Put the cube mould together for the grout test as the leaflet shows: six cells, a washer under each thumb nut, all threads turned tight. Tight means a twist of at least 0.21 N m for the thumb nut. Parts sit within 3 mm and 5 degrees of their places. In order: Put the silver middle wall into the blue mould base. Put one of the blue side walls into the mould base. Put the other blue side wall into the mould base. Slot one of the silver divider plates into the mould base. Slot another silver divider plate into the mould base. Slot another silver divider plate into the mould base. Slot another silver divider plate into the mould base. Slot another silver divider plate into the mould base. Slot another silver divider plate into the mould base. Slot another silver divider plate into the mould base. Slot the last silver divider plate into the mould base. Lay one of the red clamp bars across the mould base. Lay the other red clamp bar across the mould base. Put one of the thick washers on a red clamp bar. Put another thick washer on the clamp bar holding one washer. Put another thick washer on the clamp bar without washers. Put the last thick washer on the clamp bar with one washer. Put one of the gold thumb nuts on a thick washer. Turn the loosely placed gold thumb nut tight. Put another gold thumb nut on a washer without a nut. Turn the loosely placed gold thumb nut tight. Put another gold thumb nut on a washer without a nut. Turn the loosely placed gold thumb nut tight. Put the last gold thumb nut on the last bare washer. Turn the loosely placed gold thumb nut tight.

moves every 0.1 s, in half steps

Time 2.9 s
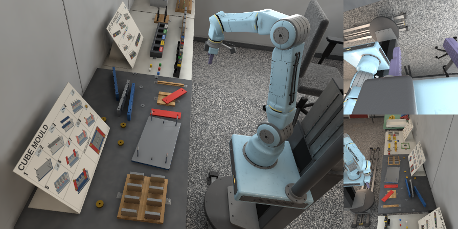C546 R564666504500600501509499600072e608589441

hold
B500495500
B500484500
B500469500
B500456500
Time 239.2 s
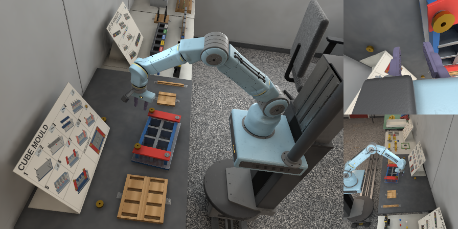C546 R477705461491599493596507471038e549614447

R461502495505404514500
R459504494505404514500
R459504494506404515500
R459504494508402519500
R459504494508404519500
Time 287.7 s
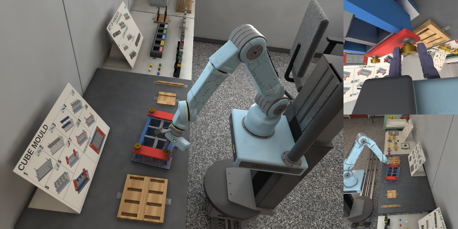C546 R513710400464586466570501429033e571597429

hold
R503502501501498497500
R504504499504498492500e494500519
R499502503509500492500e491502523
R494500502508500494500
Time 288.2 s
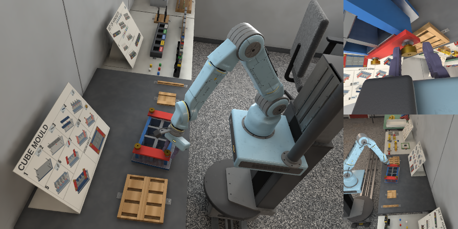C546 R513711401467589468571501430038e569597432

R494498502505500494500e505502472
R498500501509500492500e513502455
R498500504514500485500
R499500503518500480500
R502500499521500478500
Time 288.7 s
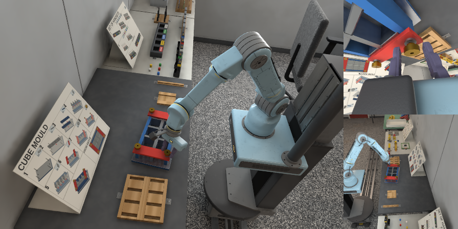C546 R512711401478595478571500430038e573599418

R503500501525500476500
R500500500529484478500
R498500494530454480500
R494500492523424484500
R494502487513402494500
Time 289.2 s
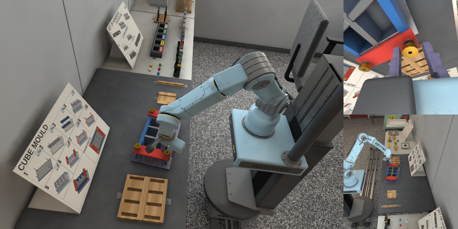C546 R512710400499600499590501456038e573606404

R497502485503390498500
R501500480500386500500
R504500481500388500500
R508500483500386500500
R511500485500386500500
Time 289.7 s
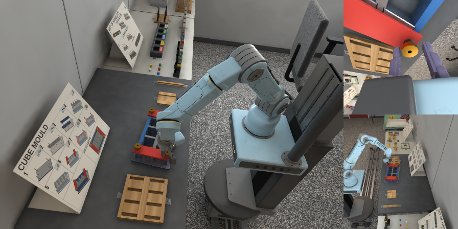C546 R512711396499600500581501558038e569605413

R514500488500388500500
R516500491500388500500
R518500495500388500500
R519500499500388500500
R519500504502386499500
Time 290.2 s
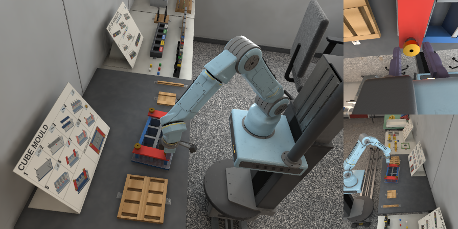C546 R517710394499600500488500599038e566602422

R517502508502386499500
R517500510500386500500
R515500514499386498500
R509500516499388498500
R505500518498388501500
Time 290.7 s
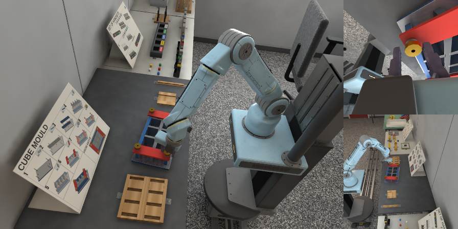C546 R520711397500600500407500536038e563602434

R504500519498386501500
R498500518500388500500
R494502516500390500500
R491500516500392500500
R489500515500394500500
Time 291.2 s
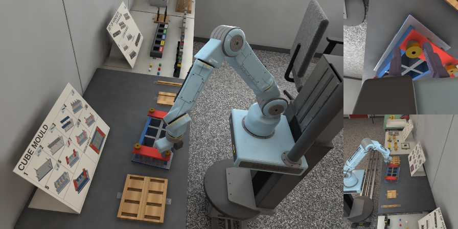C546 R520711401499600500423500436038e558604445

R485500510499396498500
R486500507499396498500e473530550
R486502505499400498500e462546565
R484500501500410500500e465544555
R486500497498426501500e475534534
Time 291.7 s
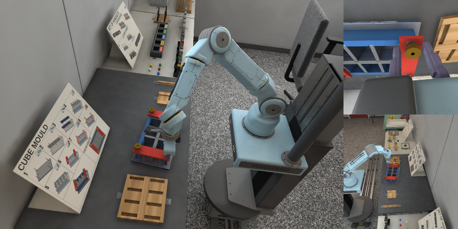C546 R516711403500600500507500400038e550613459

R494500495498458501500e489518515
R499502498500486500500
hold
hold
R498500497500504500492
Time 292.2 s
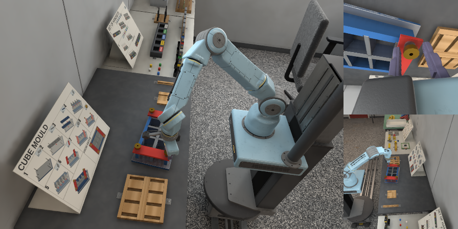C546 R515711403499600500526500403038e549615461

R495498493500506500462
R497498492
hold
hold
hold
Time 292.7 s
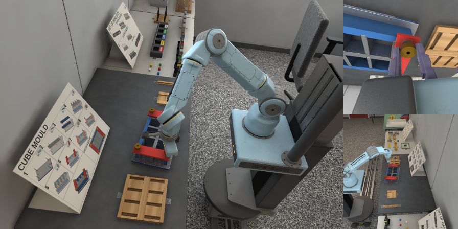C546 R514710401499600500523500403026e548616460

hold
R504502502502530499500
R507502503502562499500
R510504500502588499500e526464456
R512504499502602499500e540448427
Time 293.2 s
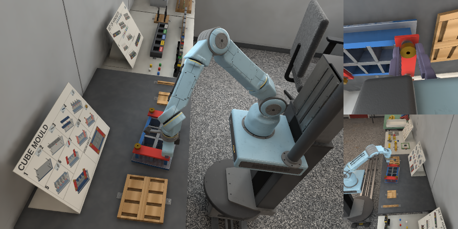C546 R516711401500600500483500401025e551612456

R512502497503608501500e537458431
R511502495503606501500e527476450
R509502492502608499500
R506502491502610499500
R505502489503610498500
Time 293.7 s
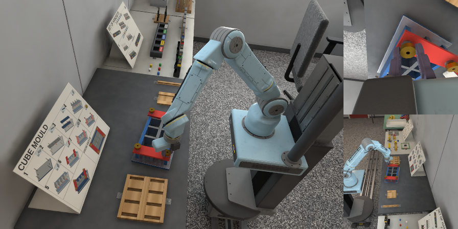C546 R518711399499600499407499463025e559604442

R502502489503610498500
R499502488502610499500
R498502489502610499500
R495502489502610499500
R493502490502610499500
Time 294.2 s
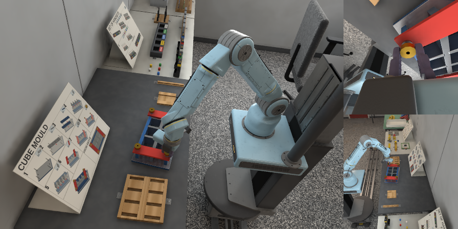C546 R518711396499600500422500562025e563602430

R492502491502610499500
R490502492502610499500
R489502495502610499500
R489504498502610499500
R488504501500610500500
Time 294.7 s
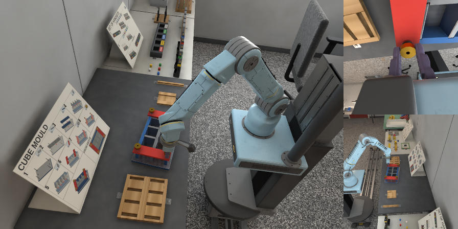C546 R515711395500600500515500599025e567603420

R489502502500610500500
R489502505500610500500
R492502506500608500500
R493502507500610500500
R494502509500610500500
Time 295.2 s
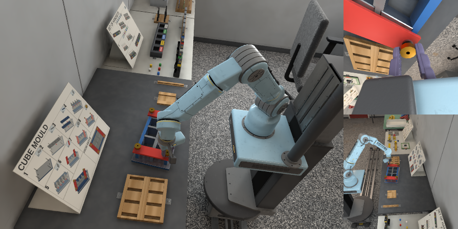C546 R512711397500600500593500537025e570605411

R497502509500612500500
R500502510500610500500
R502502511500610500500
R504502509500608500500
R507502507500610500500
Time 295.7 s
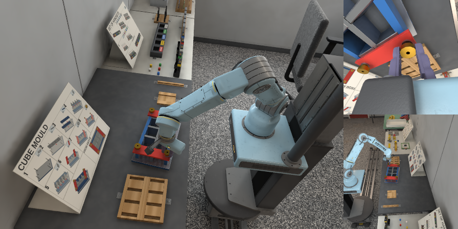C546 R513711400500600500579500438025e575608400

R509502506500610500500
R509502503501596502500
R507502500501576502500
R504502499500544500500
R502502499500516500500
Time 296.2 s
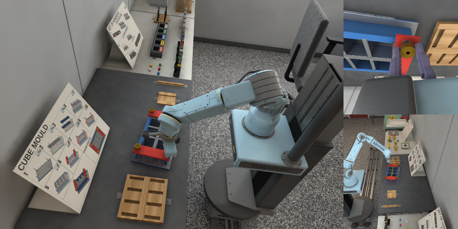C546 R515711402500600500512500401025e580612391

hold
R499502498
R499502498500498500513
hold
hold
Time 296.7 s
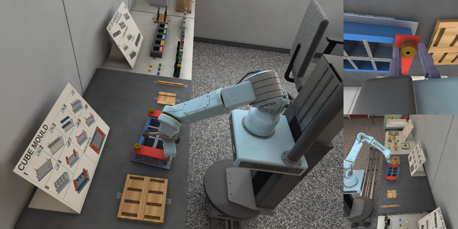C546 R515711402500600500510500401035e580612391

hold
R499502498500494500500
R496502501500470500500
R492502506500440500500
R488502503500412500500
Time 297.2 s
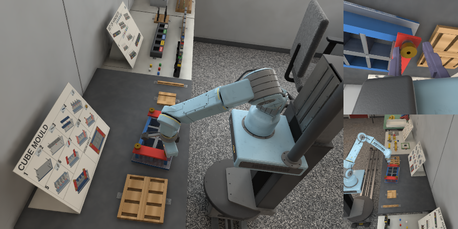C546 R514712402500600500532500405038e578611394

R485500496499394498500
R487500487501388497500
R488500486500386500500
R493500483500386500500
R498500482500388500500
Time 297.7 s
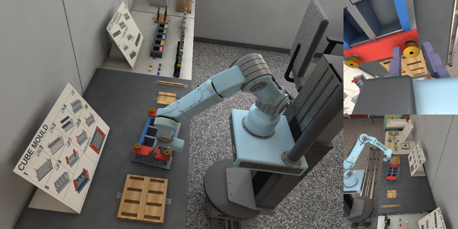C546 R511711399500600500598500481038e572607405

R502500482500388500500
R505500482500386500500
R509500484499386498500
R513500487499386498500
R513498491500388500500
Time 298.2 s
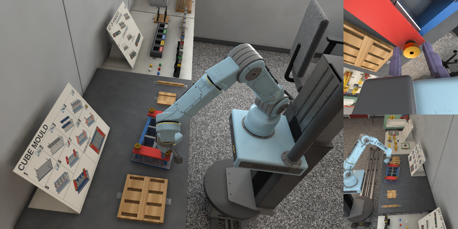C546 R512711395500600500563500577038e568605414

R516500491500386500500
R518500498500386500500
R518500502500388500500
R518500505500388500500
R517500508500386500500
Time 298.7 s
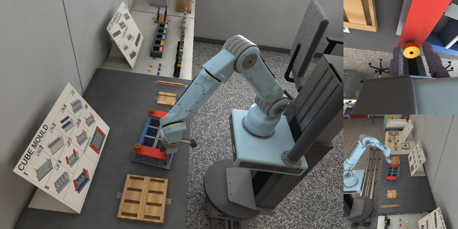C546 R517711394500600500461500592038e565603424

R515500511499388498500
R512500514499388498500
R509500516500386500500
R505500518498386501500
R501500519499388498500
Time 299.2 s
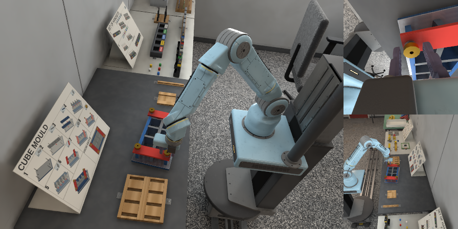C546 R520711398500600500400500509038e561603436

R496500519499388498500
R494500516498388501500
R491500516498390501500
R488500511499394498500
R485500510499396498500
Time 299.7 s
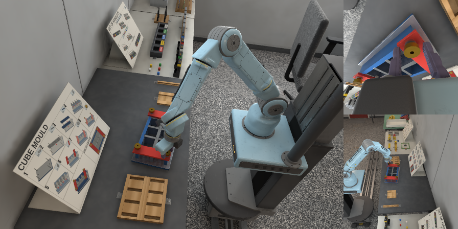C546 R518711402500600500442500418038e556606448

R483500507498396501500
R485502503498396501500e469536550
R486502497499402498500e462548558
R487500495499414498500e472538536
R493500490500438500492e486520512
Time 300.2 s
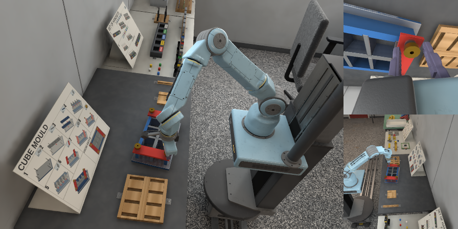C546 R514711402500600500531500405038e549615459

R499500491500470500500
R499500498500494500465
hold
hold
hold
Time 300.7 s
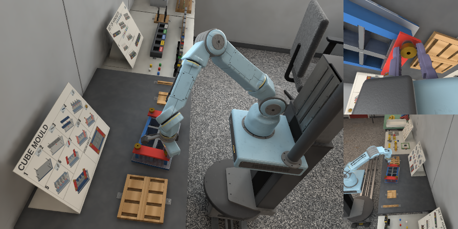C546 R514711401500600500543500410027e548616459

R501500502500514500500
R504500502500542500500
R508500502500572500500e517474476
R511500502502590499500e531458450
R512500499503600501500e532460447
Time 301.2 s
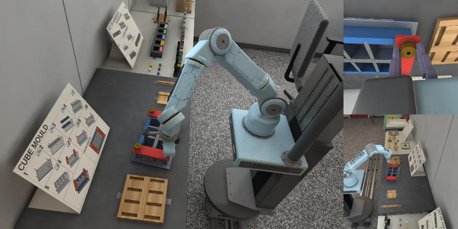C546 R515711401500600500497500400026e552611454

R511500498503604501500e525472459
R511500495502604499500
R510500493503606501500
R509500492503610501500
R505500489502612499500
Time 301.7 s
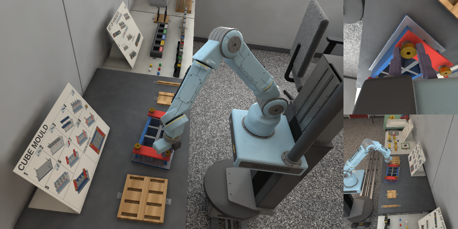C546 R518711400500600500414500449026e558605443

R504500488502614499500
R501500487502614499500
R498502487502614499500
R495502489502614499500
R493502490502614499500
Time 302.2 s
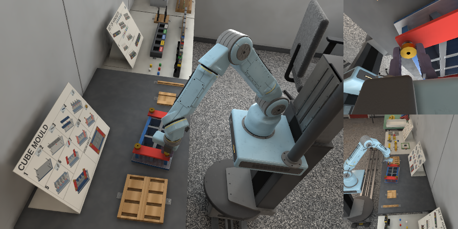C546 R518711396500600500414500552026e562603432

R492502491502614499500
R490502492502612499500
R488502496502614499500
R487502499500614500500
R488502501501612502500
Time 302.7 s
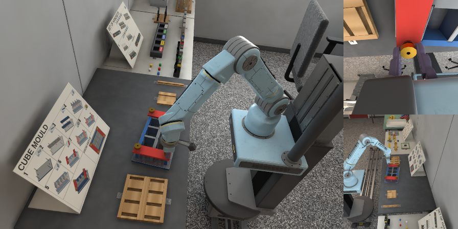C546 R515711395500600500506500600026e566603421

R488502503502614499500
R490502507502614499500
R491502508501614502500
R494502509501612502500
R495502511500614500500
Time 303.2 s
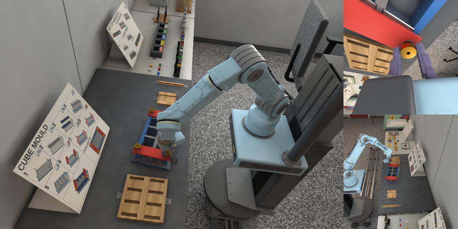C546 R512711397500600500591500542026e570605411

R498502511500614500500
R501502512500614500500
R505502511500612500500
R507500510500614500500
R508500509500614500500
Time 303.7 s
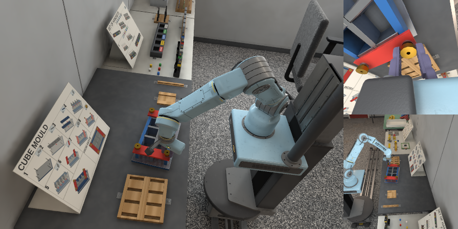C546 R513712400500600500580500440026e575608400

R509500506501610502500
R509500503501598502500
R508500502500578500500e515512473
R504500499500546500500
hold
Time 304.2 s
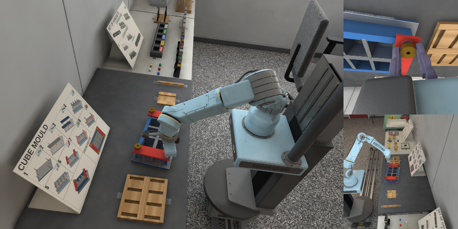C546 R515712402500600500512500401026e579612392

hold
R501500497500498500512
hold
hold
R501500497
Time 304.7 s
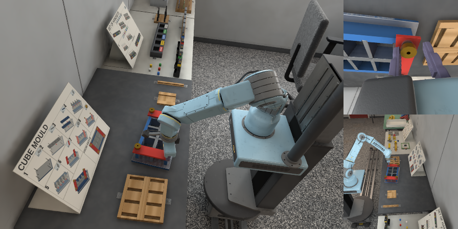C546 R515712402500600500511500401038e579612391

R501500497500496500500
R496500501500470500500
R489500505500438500500
R485502503500412500500
R485500496500394500500
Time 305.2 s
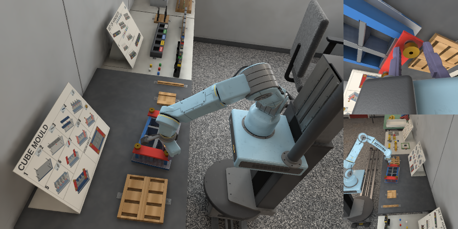C546 R513712402500600500558500418038e576610396

R487500487499388498500
R490500485499386498500
R493500483500386500500
R498500482500386500500
R500500483500386500500
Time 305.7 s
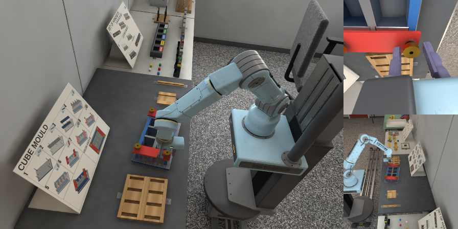C546 R511712398500600500599500513038e570607407

R503500483500388500500
R509500484499388498500
R513500487499386498500
R515500490500386500500
R519500492500388500500
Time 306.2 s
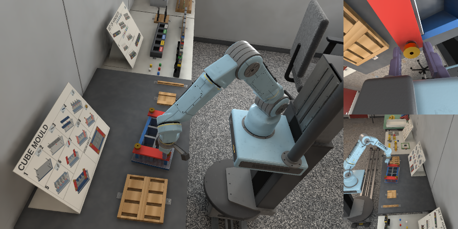C546 R514712394500600500535500594038e567605416

R518500498500388500500
R517500500500386500500
R517498503500388500500
R517500508500388500500
R515500511499386498500
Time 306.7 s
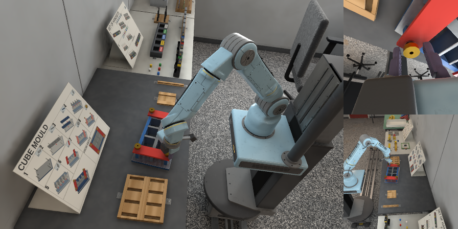C546 R518711395500600500434500575038e564603426

R512500514499386498500
R509500516500388500500
R505500518498388501500
R501500519499388498500
R496500519499388498500
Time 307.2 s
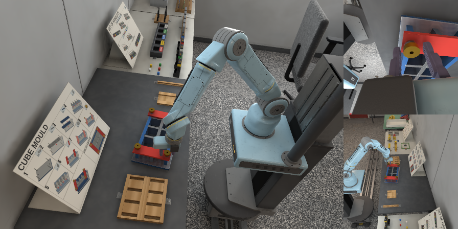C546 R520711399500600500403500477038e560603439

R494500516498390501500
R491500516498390501500
R487500513499392498500
R485500510499396498500
R485500506497398499500
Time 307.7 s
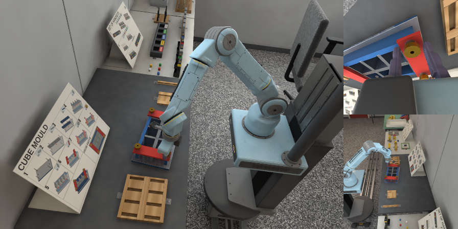C546 R517711403500600500469500405038e555607450

R485500503497398499500e466542557
R487502499500402500500e455560569
R487500495500414500500e467550547
R492500488500438500492
R499500491500470500500
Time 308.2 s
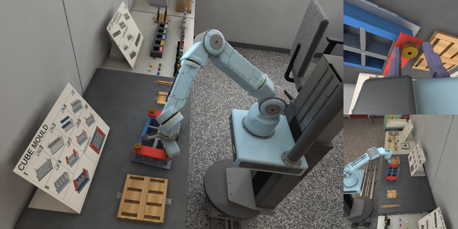C546 R514711401500600501542500409035e547618461

R501500497500492500462
hold
R500500500
hold
R501500502500516500500
